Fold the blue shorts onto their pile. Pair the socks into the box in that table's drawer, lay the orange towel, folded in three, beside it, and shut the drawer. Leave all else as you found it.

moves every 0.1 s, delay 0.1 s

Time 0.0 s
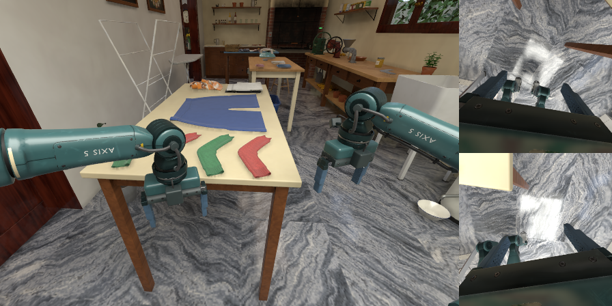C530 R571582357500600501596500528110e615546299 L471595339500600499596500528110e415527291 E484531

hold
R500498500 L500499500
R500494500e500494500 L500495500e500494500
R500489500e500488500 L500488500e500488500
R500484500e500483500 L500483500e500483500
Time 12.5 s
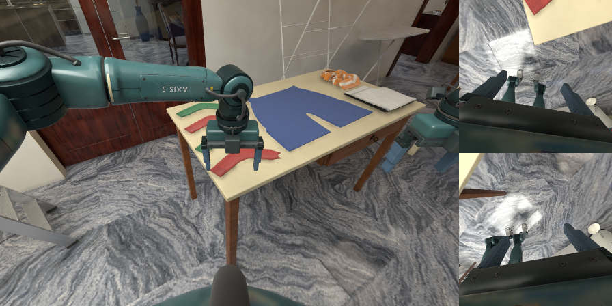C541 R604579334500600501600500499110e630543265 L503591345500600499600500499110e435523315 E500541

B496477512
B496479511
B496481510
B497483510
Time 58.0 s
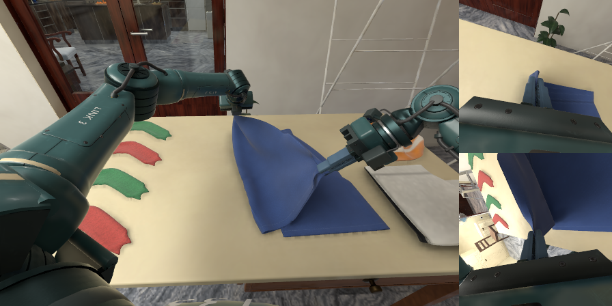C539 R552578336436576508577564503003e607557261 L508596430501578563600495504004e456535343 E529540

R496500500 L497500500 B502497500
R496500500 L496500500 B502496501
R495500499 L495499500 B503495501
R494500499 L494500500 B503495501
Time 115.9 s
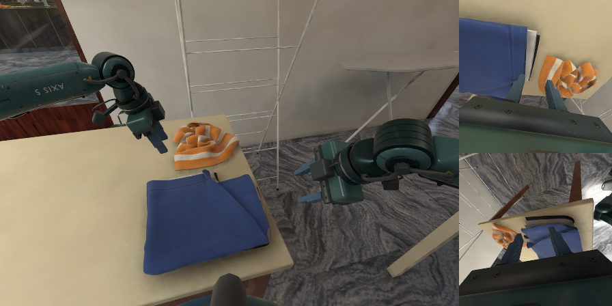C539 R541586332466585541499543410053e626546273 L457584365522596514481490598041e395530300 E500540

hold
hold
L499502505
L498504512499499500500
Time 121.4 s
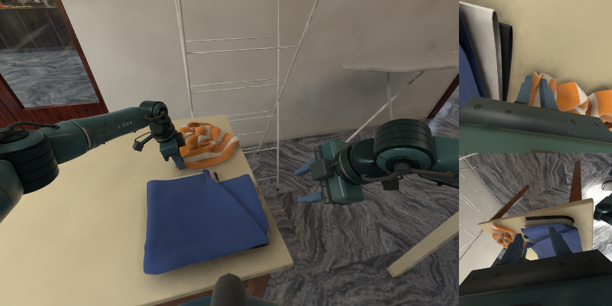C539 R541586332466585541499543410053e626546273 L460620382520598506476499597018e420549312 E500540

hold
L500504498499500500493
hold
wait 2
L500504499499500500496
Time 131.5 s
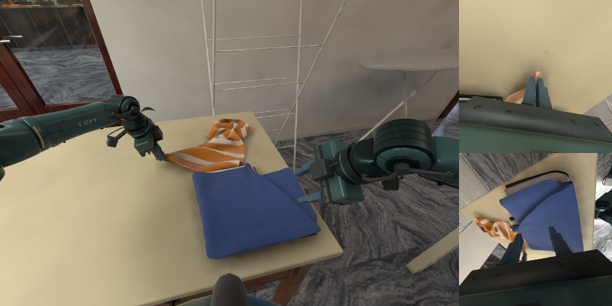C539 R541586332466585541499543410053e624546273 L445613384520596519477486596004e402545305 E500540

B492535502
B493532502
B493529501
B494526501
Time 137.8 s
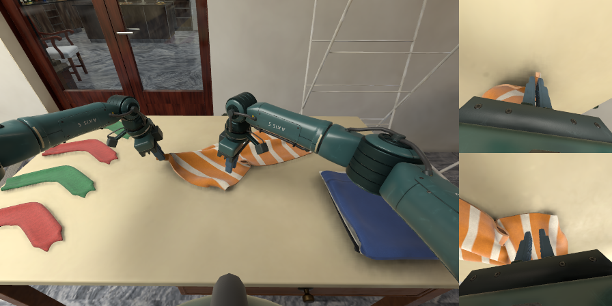C539 R502611371489599506448500415016e560555313 L445613384521596519477486596004e404545305 E500540

R500517507
R500509503500500500500
R500503501
hold
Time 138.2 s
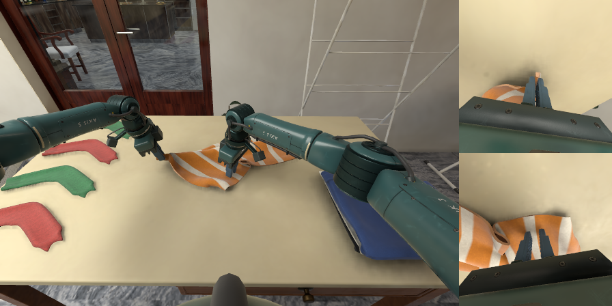C539 R502617373490599506447500415016e557557313 L445613384521596519477486596004e404545305 E500540

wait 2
R500500500
R500501500
R500502500
hold
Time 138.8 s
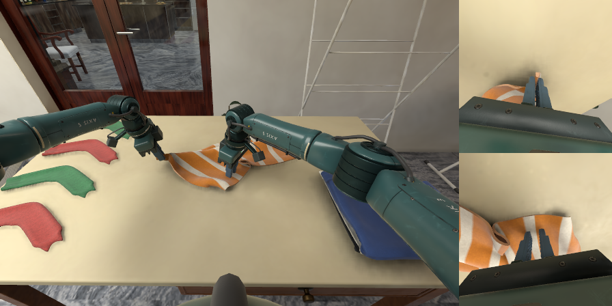C539 R502617373490599506447500415016e557557313 L445613384521596519477486596004e404545305 E500540

R500501500
R500501500
R500502500
R501502502
R504502506
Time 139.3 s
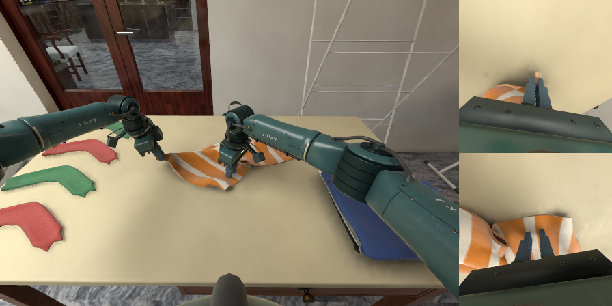C539 R502618373490599506447500415016e557557313 L445613384521596519477486596004e404545305 E500540

R506501509
R506501509
R506501509
R507501509
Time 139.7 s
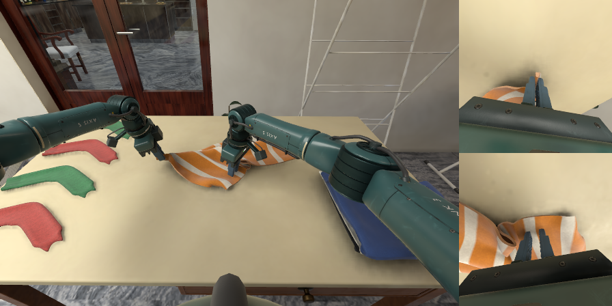C539 R504618376490599506447500415016e555556313 L445613384521596519477486596004e404545305 E500540

R507501509
R507501509
R507502509
R506502509
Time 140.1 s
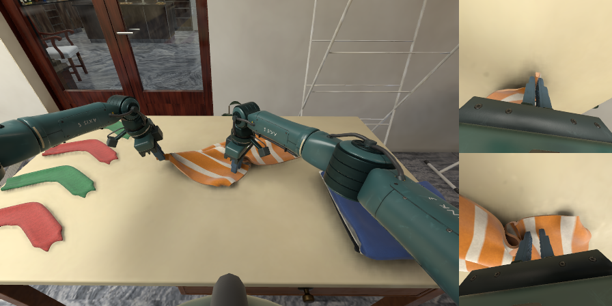C539 R507618380489599506447499415016e552556313 L445613384521596519477486596004e404545306 E500540

R507501509
R507502509
R507502509
R507501509
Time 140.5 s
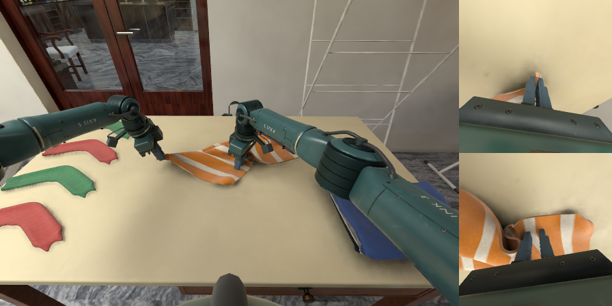C539 R510618384489599506447499415016e546554313 L445613384521596519477486596004e404545306 E500540

R506501508
hold
R501502501
hold
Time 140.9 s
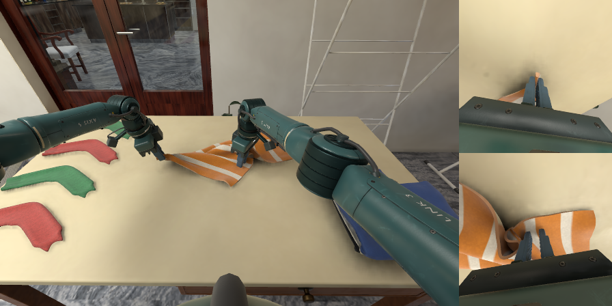C539 R512618386489599506447499415016e540552312 L445613384521596519477486596004e405545306 E500540

hold
R500494499
R500488498501500500503
R499485494502500501500
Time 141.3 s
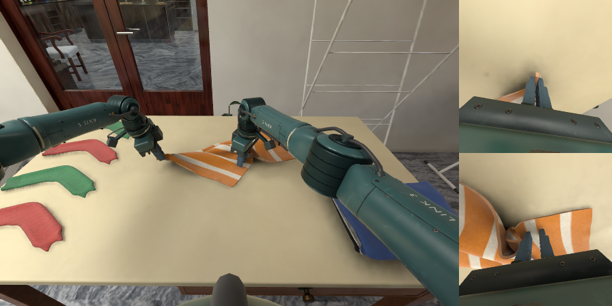C539 R512616386490599507447500415018e546553313 L445613384521596519477486596004e404545305 E500540

R496486489501501502507
R492490484501503502500
R488495480501505502507
R486498475501506502500
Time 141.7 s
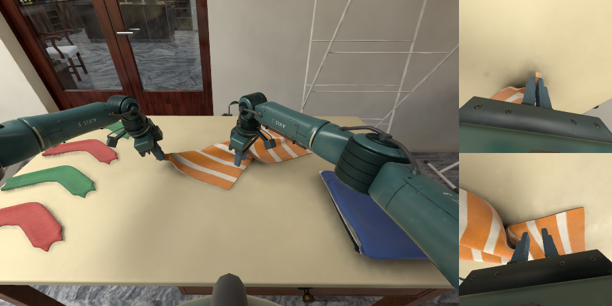C539 R509612379488599510444501417033e560554314 L445613384521596519477486596004e404545305 E500540

R484499473501506502508
R484499474501505502500
R486500477500505502500
R489505481500504502500
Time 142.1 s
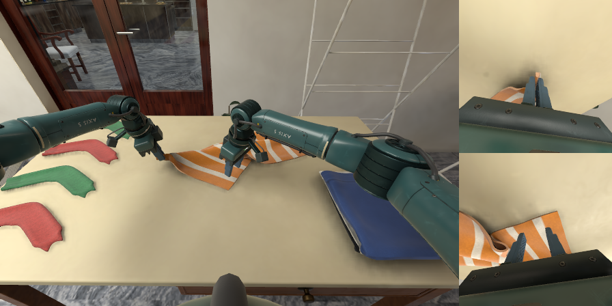C539 R502611369486598513437501422041e567556313 L445613384521596519477486596004e404545305 E500540

R493511486
R496514491500501500500
R497514495
R498510497
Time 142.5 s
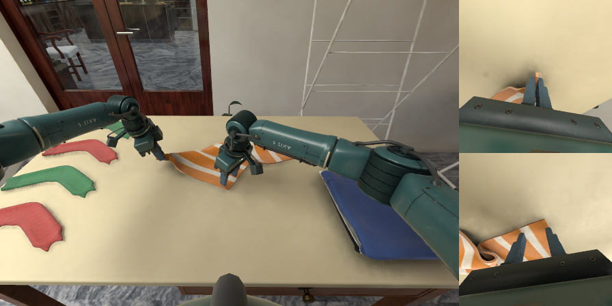C539 R500617365486598513435501424041e568559312 L445613384521596519477486596004e404545305 E500540

hold
hold
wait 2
R500501501
R500502501
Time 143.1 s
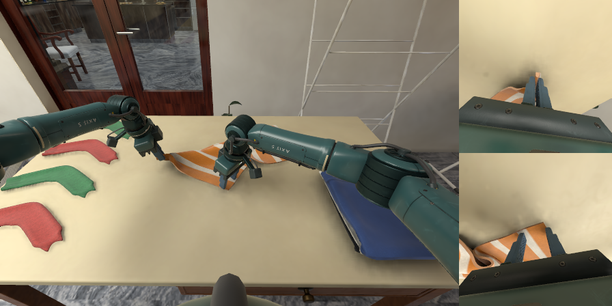C539 R500618364485598513435501424041e568559311 L445613384521596519477486596004e404545305 E500540

R499503500
R499503500
R499503500
R500503500
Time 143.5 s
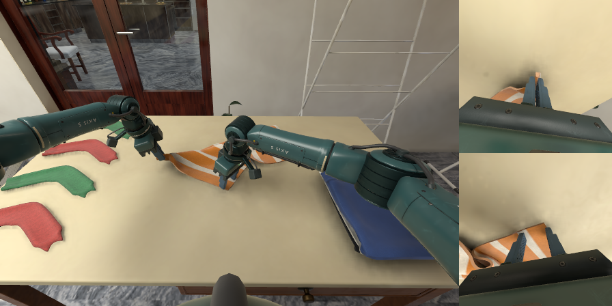C539 R500619365486598513435501424041e567560312 L445613384521596519477486596004e404545306 E500540

R500503500
R500503500500500500495
hold
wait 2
R500503500499500500494
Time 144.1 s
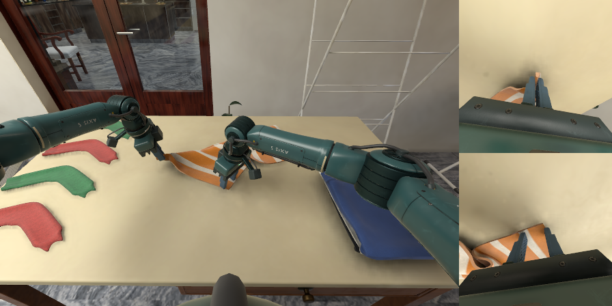C539 R500619365486598514435501424036e567560312 L445613384521596519477486596004e404545306 E500540

hold
hold
hold
R500503499500500501494
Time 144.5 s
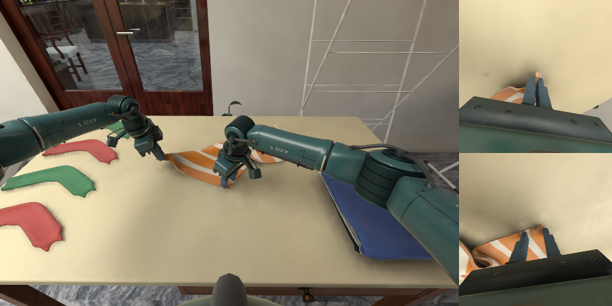C539 R500619365486598513435501424030e567560312 L445613384521596519477486596004e404545306 E500540

hold
hold
hold
R500503500499500500494
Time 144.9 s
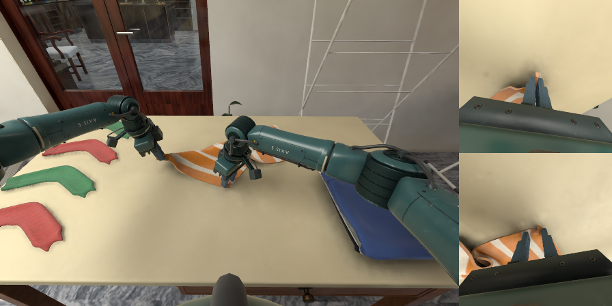C539 R499619365485598514435501424024e567560311 L445613384521596519477486596004e404545306 E500540

hold
hold
hold
R500503499500500500493
hold
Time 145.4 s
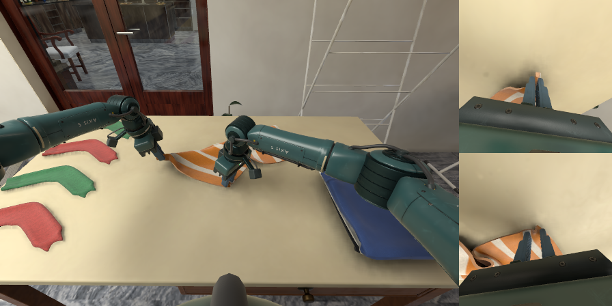C539 R500619365485598513435500424019e567560312 L445613384521596519477486596004e404545306 E500540

hold
R500504500
R500504500500500500496
R500503499
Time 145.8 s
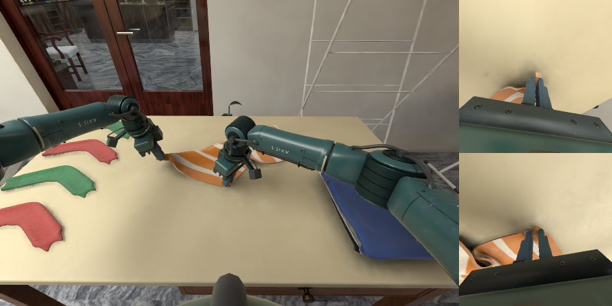C539 R499619365485598514435501424007e567560312 L445613384521596519477486596004e404545306 E500540

hold
hold
R500503500499500500495
hold
hold
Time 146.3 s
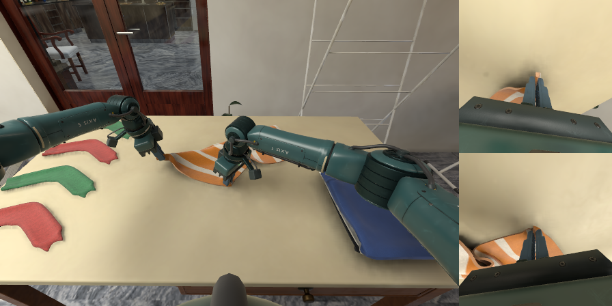C539 R499619365485598513435501424004e567560312 L445613384521596519477486596004e404545306 E500540

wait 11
R500501500500498500500 L500498499500501500500
R500497501501496499500 L500496498500502500500
R501492502502494499500 L500493498500503501500
R501487503502492500500 L500491497500505501500
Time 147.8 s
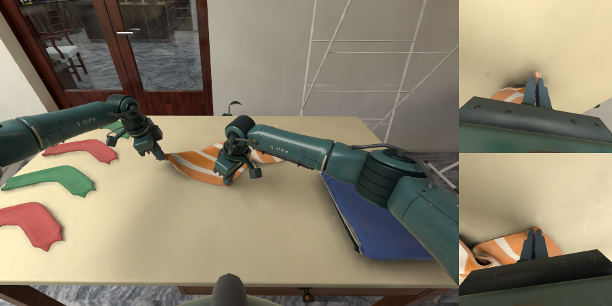C539 R499618365485598513437501422003e567559312 L445612384521596519478486597004e404545305 E500540

R501482503502489500500 L500488495500506501500
R501480504503487499500 L499487494500507501500
R501479504503486499500 L499486494500508501500
R501479504503487499500 L499486494500508501500
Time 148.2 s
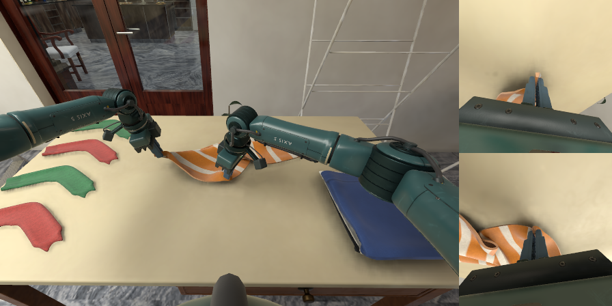C539 R500610366484598515452505412003e569555313 L444606382521596517488485598004e402542304 E500540

R500481504503489499500 L501487495500507501500
R500485503502490499500 L501490495500506500500
R500489502501492500500 L500492497500505500500
R500492502501495500500 L499494498500504500500
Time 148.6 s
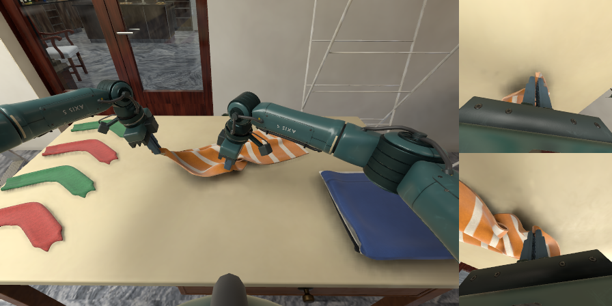C539 R500603368483597515467509406003e569551313 L445601379522596515498485599004e400540303 E500540

R500496501501497500500
R500499501
hold
R500500500
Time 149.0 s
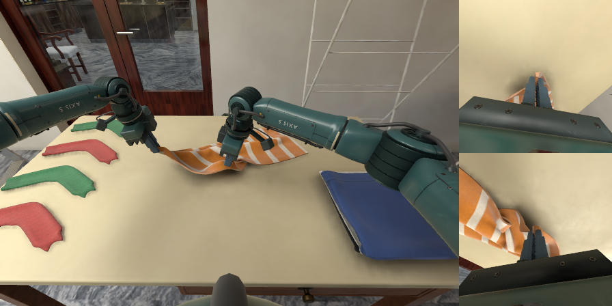C539 R500601368482597515470510405003e569551313 L444600379522596514500485599004e400540303 E500540

R500499499 L500500499
R501495500501499500500 L500496498
R502491502502498500500 L501491498501501501500
R502485503503496499500 L501485497502501501500
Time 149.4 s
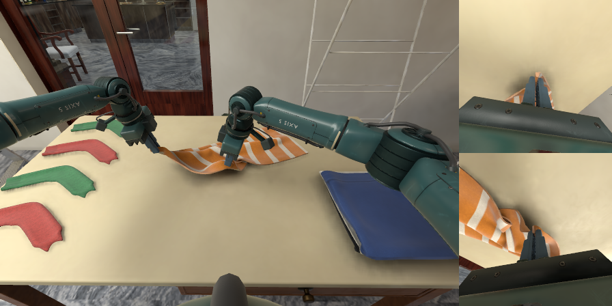C539 R500600368482597516471511405003e570550313 L444599379522596515500485599004e399539303 E500540

R503479504503495499500 L502481496503500500500
R505472506504494499500 L502476495503500500500
R506468507505493499500 L503472495503500500500
R506467507505492499500 L504469495504500500500
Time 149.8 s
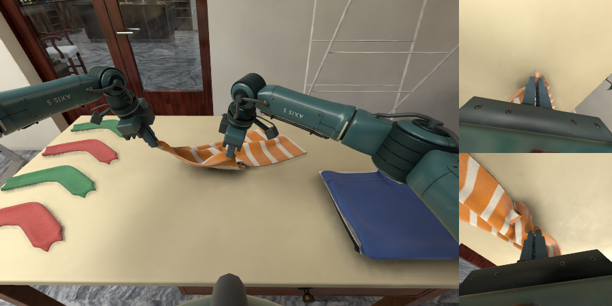C539 R502592370482596519477515404003e571546314 L445592377522596518501482598004e397536301 E500540

R506467506505492500500 L504469496504500500500
R506466506505492500500 L504468497504501500500
R507467507505492499500 L504469498504501500500
R507466507506492499500 L504468498504500500500
